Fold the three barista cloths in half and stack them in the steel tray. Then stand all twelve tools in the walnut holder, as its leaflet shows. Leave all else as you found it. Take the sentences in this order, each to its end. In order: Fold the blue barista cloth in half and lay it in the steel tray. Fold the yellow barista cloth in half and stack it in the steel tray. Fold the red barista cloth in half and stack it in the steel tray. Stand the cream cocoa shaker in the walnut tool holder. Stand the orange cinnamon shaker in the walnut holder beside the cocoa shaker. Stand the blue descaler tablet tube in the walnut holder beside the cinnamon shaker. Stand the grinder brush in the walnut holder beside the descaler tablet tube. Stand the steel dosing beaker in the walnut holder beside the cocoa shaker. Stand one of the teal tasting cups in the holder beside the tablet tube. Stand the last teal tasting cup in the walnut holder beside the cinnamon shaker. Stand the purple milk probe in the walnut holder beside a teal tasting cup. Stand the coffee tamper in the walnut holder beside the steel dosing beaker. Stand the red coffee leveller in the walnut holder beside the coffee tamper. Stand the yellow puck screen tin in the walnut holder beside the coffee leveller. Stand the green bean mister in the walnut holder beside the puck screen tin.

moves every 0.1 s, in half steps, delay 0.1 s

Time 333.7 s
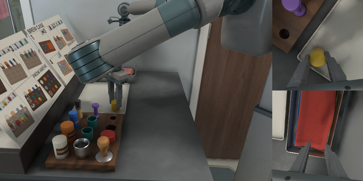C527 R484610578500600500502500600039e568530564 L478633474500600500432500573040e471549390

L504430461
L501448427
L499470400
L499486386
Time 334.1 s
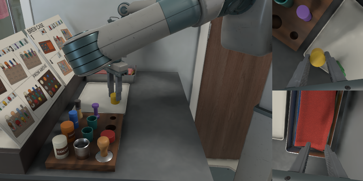C527 R484610578500600500502500600039e568530564 L478622467500600500432500573040e471538381

L499492382
L499496382
L499496386
L499496395
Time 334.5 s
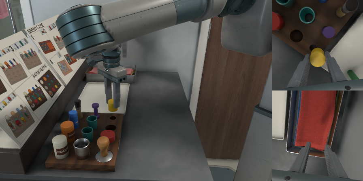C527 R484609578500600500502500600039e568530564 L477622447500600500432500573040e476520367

L500502409
L500510425
L501518452
L502524474
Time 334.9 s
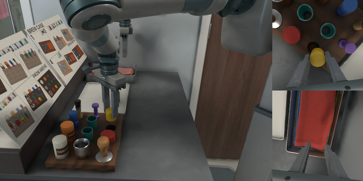C527 R484609578500600500503500600039e568530564 L477623433500600500432500573040e479507362

L502518492
hold
hold
hold
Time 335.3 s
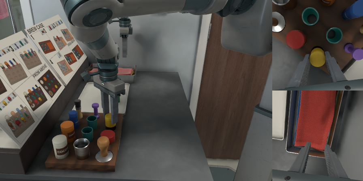C527 R484610578500600500502500600039e568531564 L477626431500600499432500573040e479508362

L504498498
L504502498
L504508498
L504510500
L504512500
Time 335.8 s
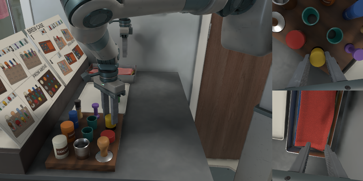C527 R484609578500600500502500600039e568531564 L477627431500600499432500573040e479508363

L504510500
L502510499
L502510499
L502510499
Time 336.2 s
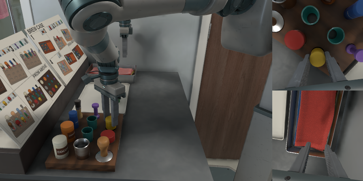C527 R484609578500600500502500600039e568531564 L477629430500600499432500573040e479510363

L503510501
L503508501
L504508500
L504508498
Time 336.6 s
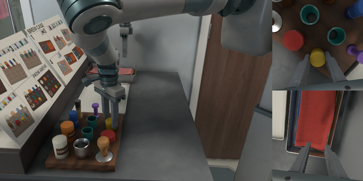C527 R484609578500600500502500600039e568531564 L477631431500600499432500573040e478512363

L504510498
L502510499
L503510501
L503510501
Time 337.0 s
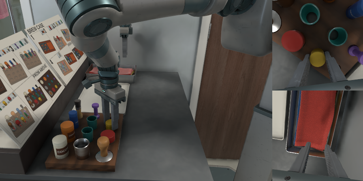C527 R484609578500600500502500600039e568531564 L477633430500600500432500573040e478513364

L503508501
L502498499
hold
hold
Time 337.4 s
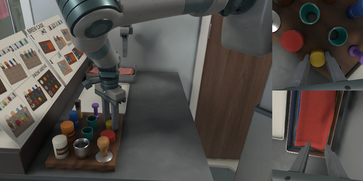C527 R484610578500600500502500600039e568531563 L477633430500600500432500573040e478513364

hold
hold
hold
L503498501500498500514
hold
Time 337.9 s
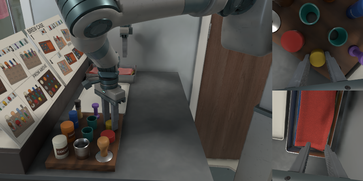C527 R484609578500600500502500600039e568531564 L477633430500600500431500573040e478513364

hold
hold
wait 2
L504482498
L503464501
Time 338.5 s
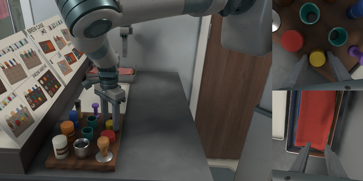C527 R484609578500600500502500600039e568531564 L477633431500600500431501572054e478513364

L502442512501502502500
L505432529501502502494
L507442562
L507462592500500500497
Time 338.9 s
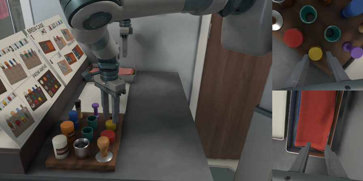C527 R484609578500600500502500600039e568530564 L477623435499600500432500573048e478510363

L506478615
L506484622500500500495
L506484622
L509484623
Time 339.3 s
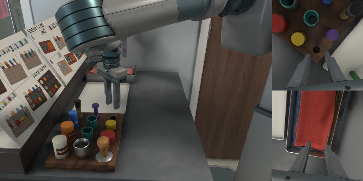C527 R484610578500600500502500600039e568531563 L478620457500600500432500573039e474529373

L509486623
L509488623
L508494619
L506498611
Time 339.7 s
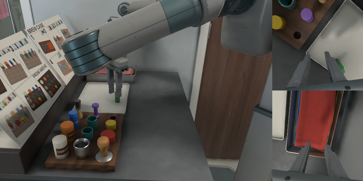C527 R484610578500600500502500600039e568530564 L478619477500600500432500573039e470546390

L508500596
L506498581
L505498563
L505500545
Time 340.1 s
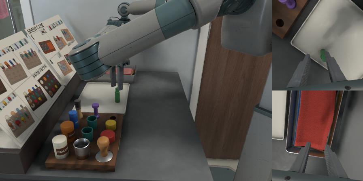C527 R484610578500600500502500600039e568530564 L479619489500600500432500573039e469555405

L504500528
hold
hold
hold
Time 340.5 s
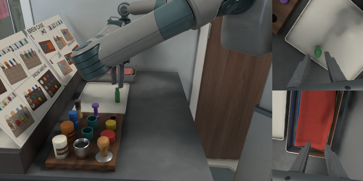C527 R484609578500600500502500600039e568530564 L479619493500600500432500573039e469556409

L504498498500500500500
L502502499
L502508499
L500512500
L502514499
L502512499500498500500
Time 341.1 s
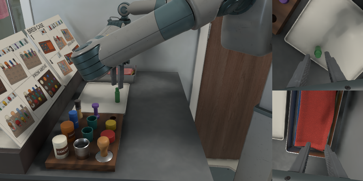C527 R484609578500600500502500600039e568530564 L479621493500600500432500573039e469557409

L503512501
L503512501
L503512501
L502512499
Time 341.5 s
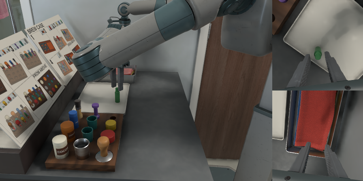C527 R484609578500600500502500600039e568530564 L479623493500600500431500572039e470558409

L502512499
L502514499
L503514501
L503512501
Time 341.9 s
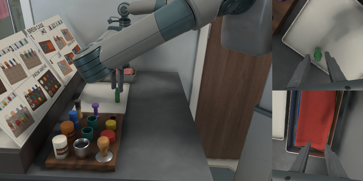C527 R484609578500600500502500600039e568530564 L479626493500600500431500572039e470559408

L503512501
L502512499
L502512499
L502512499
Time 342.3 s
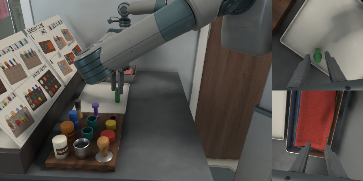C527 R484610578500600500502500600039e568530564 L479628493500600500431500572039e471560408

L503512501
L503514501
L502514499
L504514498
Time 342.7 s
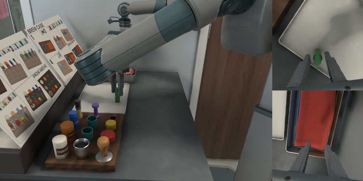C527 R484609578500600500502500600039e568530564 L479631493500600500431500572039e471561408

L504512498
L504512498
L502512499
hold
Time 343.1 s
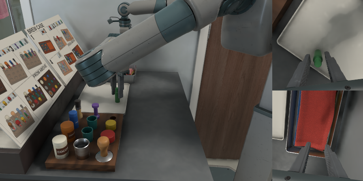C527 R484609578500600500502500600039e568530564 L479633493500600500431500572039e472562408

hold
L503498501
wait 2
L503498501500500500496
hold
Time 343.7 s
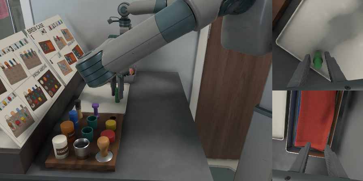C527 R484609578500600500502500600039e568530564 L479634493500600500431500572039e472562408

L503498501500500500496
L502496499500500500496
L502496499500500500496
L502496499500500500496
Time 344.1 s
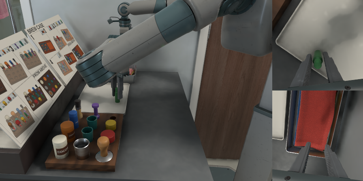C527 R484610578500600500502500600039e568530564 L479634493500600500431500572029e472562408

L503498501500500500496
L503498501500500500496
L503498501500500500496
L504498498500500500496
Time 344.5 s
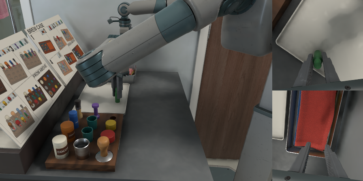C527 R484609578500600500502500600039e568530564 L479634493500600500431500572023e472562408

hold
L504498498500500500496
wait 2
L503482501
L502464499
L501438497
